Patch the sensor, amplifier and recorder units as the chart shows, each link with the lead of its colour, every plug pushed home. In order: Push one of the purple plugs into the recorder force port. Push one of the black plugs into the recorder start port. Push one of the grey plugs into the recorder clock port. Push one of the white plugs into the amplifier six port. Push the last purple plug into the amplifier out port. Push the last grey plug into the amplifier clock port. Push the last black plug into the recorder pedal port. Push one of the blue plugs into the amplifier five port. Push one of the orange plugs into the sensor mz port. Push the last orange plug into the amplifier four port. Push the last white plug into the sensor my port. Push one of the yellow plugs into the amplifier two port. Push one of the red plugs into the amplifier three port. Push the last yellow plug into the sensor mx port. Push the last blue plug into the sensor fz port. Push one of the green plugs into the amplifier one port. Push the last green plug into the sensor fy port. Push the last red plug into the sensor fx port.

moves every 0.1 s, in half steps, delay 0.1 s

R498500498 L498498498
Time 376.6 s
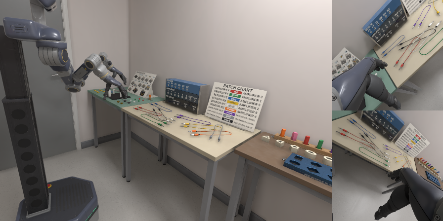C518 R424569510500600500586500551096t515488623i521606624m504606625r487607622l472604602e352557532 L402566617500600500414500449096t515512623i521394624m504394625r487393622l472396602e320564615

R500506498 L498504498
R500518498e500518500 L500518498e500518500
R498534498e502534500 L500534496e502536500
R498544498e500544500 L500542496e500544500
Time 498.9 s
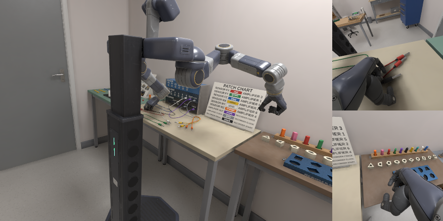C518 R626564457480590539598517512011t517529606i517566607m506543574r490540566l478539560e573497494 L464625632467591523556500583022t517479606i517427608m506456574r490460566l479461560e494566567

L498510498t500494500i500505500
L498506498t501492500i501505500
L500506498t501493500i501505500
L500506498t500499500i500505500
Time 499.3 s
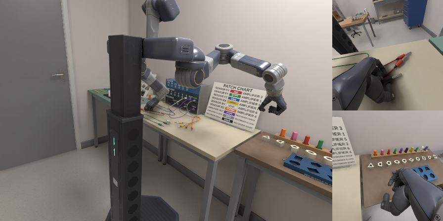C518 R626563456480590539598517512011t517529606i517566607m506543574r490540566l478539560e573497494 L463627632466591522555500583012t518472607i518433607m506456574r490460566l479461560e493566568

Lt500501500
Lt499500500i500502501
Lt500498500i501504501
Lt500497500
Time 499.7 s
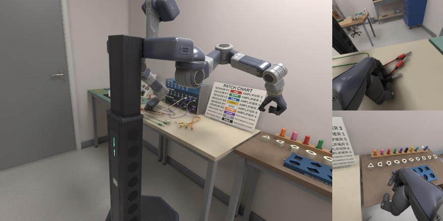C518 R626564456480590539598517512011t517529606i517566607m506543574r490540566l478539560e573497494 L463627632466591522555500583009t518471606i518437607m506456574r490460566l479461560e493566568

Lt500496500i500504501
Lt500496501i500504501
Li500504501
Lt500501500i500501500
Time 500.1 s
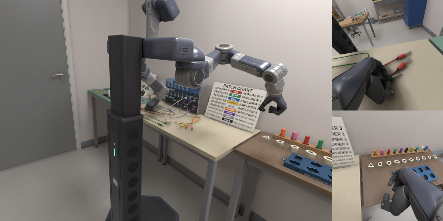C518 R626564456480590539598517512011t517529606i517566607m506543574r490540566l478539560e573497494 L463627632466591522555500583004t518467607i518441608m506456574r490460566l479461560e493566568

Lt500491495i501509495m500500498r500500498l500500499
Lt501483490i503516490m500500497r500500497l501500497
Lt502478487i504520487m500500497
Li504519488m500500497r500500497l501499497
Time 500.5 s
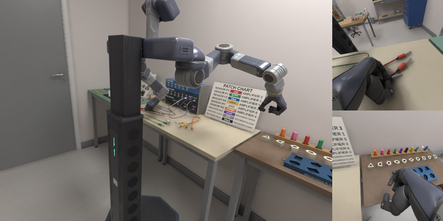C518 R626564456480590539598517512011t517529606i517566607m506543574r490540566l478539560e573497494 L463627632466591522555500583001t518465605i519442607m506456571r490460564l479461557e493566568

Lm500500497r500500497
Lm500500497l500500498
Li504520488m500500497r500500497l500500498
Lm500500497l500500498
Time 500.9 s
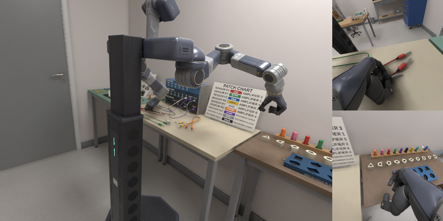C518 R626564456480590539598517512011t517529606i517566607m506543574r490540566l478539560e573497494 L463627632466591522555500583000t518464605i519442607m506456568r490460561l479460555e493566568

hold
L498498498m500500497r500499497l500499498
L498488498
L498478498
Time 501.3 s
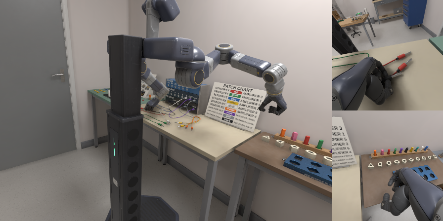C518 R626564457480590539598517512011t517529606i517566607m506543574r490540566l478539560e573497494 L463626632466591522555500583000t518464605i518442607m507456564r490459557l478459552e493566568

L498470498t502483491i504518490m500499498r500499499l500499498
L498472498t502488494i503514493m500499498r500499498
Lt501491496i502511495
L500496498i502511494r500499499
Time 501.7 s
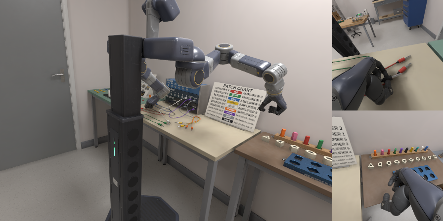C518 R626564456480590539598517512011t517529606i517566607m506543574r490540566l478539560e573497494 L463621632466591522555500583001t517465606i518442608m507455562r490458555l478458550e495565567

Lr500498500
hold
hold
L498478498
L498454498
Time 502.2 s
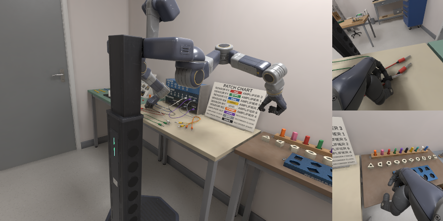C518 R626564457480590539598517512011t517529606i517566607m506543574r490540566l478539560e573497494 L463621632466591522555500583001t517465606i518442609m507455562r490456556l478458550e495565567

L502434498500504500500e520486494
L508428500500510502500e524484492
L518444502498520502500t502489494i503512493m500500501
L526466504496530502500i502511493
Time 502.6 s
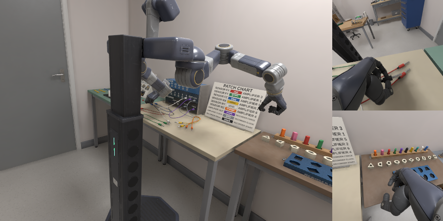C518 R626563456480590539598517512011t517529606i517566607m506543574r490540566l478539560e573496494 L465607632467591524560501580001t517465606i518442609m507455562r490456556l478458550e500563564

L528478504496534504500t501490495
L528484506496536504500i499511494
L528486506496536504500
L530486506498534506500
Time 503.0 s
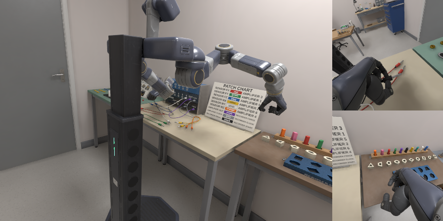C518 R626564456480590539598517512011t517529606i517566607m506543574r490540566l478539560e573496494 L472602634472591529579505561001t517465606i519442608m507455563r490456556l478458550e502566558

L530486506498534506500
L530486504498536504500
L528486506498536504500
L528486506498534504500
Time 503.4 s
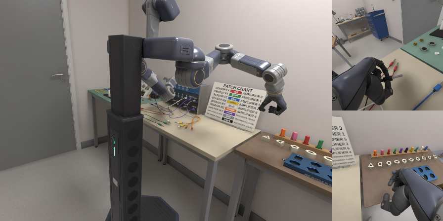C518 R626564456480590539598517512011t517529606i517566607m506543574r490540566l478539560e573496494 L479599636477591535592509537001t517465606i521442609m507455563r490456556l478458550e503570551

L528486506500534504500e506510474
L528486506500536504500e506512472
L528486506500536504500
L528486506500534506500t503490495
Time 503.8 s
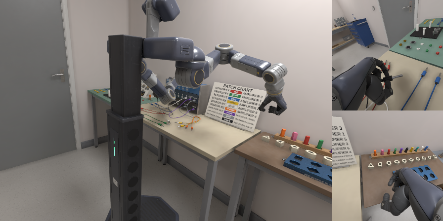C518 R626564456480590539598517512011t517529606i517566607m506543574r490540566l478539560e573497494 L486596637484591539599512510001t517465606i521442609m507455563r490456556l478458550e504573545

L528490506500534506500
L530496508502534504500
L530500508502534504500
L528504506500536504500
